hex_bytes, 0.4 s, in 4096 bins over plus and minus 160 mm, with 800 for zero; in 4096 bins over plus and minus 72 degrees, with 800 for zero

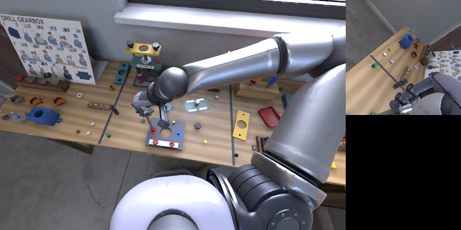R -95 418 219, -1 100 0, -96 -1 27, 4, tips 12 30 105, 20 45 106, 5 48 105, -9 36 47. Base. Head -6 63. Camera 617, 0 89 45, 100 0 0

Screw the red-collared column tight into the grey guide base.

800800800800800800FFF7FF7D681280B81181080281C81A8007F380B800800800800800
